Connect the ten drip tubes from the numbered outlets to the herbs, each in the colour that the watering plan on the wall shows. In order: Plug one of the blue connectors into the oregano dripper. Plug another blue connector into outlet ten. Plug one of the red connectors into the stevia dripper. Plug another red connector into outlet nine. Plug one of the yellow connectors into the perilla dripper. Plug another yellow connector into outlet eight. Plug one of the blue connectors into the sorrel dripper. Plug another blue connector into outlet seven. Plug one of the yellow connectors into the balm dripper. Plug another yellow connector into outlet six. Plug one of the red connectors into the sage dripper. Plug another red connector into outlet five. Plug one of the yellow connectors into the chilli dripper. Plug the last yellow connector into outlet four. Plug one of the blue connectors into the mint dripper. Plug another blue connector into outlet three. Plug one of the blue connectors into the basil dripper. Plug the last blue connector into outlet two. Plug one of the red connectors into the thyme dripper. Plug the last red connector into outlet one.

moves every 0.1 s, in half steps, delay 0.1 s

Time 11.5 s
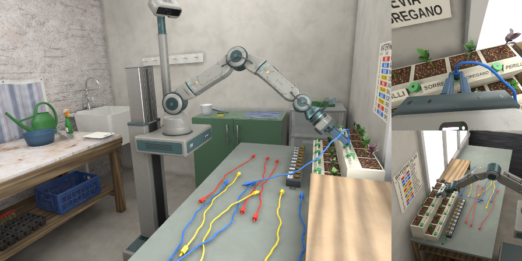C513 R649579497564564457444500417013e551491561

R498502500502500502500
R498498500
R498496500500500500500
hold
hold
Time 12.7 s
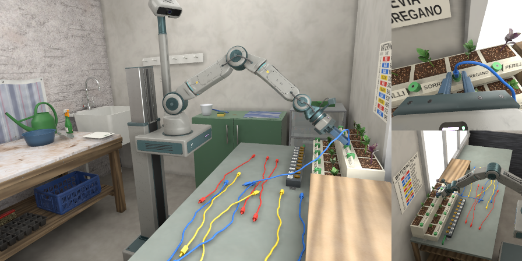C513 R649579497564564457444500417024e550491561

R464456526500500502500
R440446541506498508500
R424454551512498518500
R418472553516496526500
R419488555518496530500
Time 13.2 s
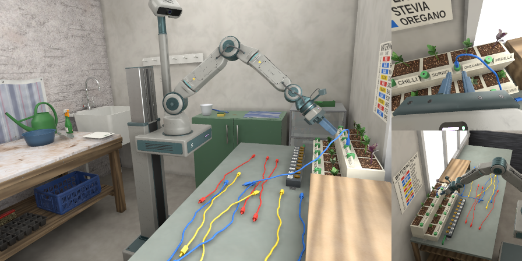C513 R638569505560569460445500417024e541477565

R418500553520496534500
R417504555520496534500
R417506557520496534500
R417506555520496534500
R414510545520496534500
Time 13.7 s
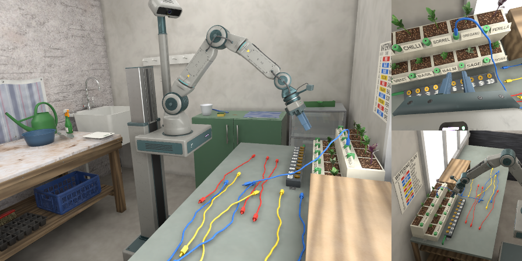C513 R617568520540588475448500415024e528465562

R410514533520496536500
R410524509520496536500
R414532483520496536500
R422540457520498534500
R431542441520496534500
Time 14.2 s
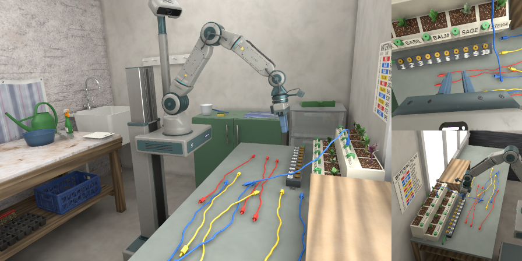C513 R594573525512599493451500413024e522463557

R439540433518496534500
R441540431518496536500
R439542431516496536500
R439542431516496534500
R439542431516498534500
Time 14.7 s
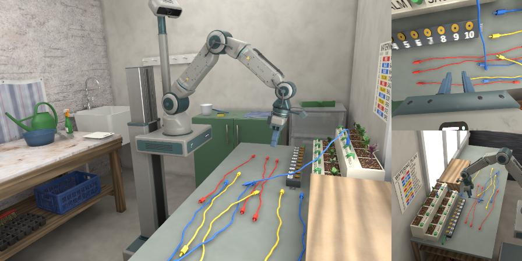C513 R578584508481598510454500411024e529475542

R439540431516498534500
R441544431516500534500
R441546433516500534500
R443556441514500532500
R448564452512500526500
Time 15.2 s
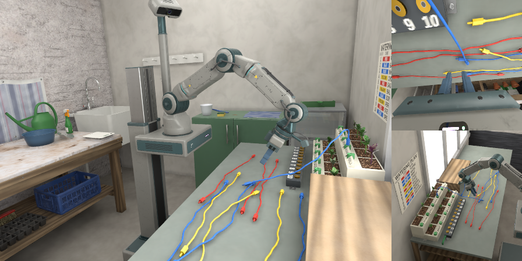C513 R562595491453585524455500411024e536496526

R464564472508500516500
R478554490502500508500
R492530500
R498510502
hold
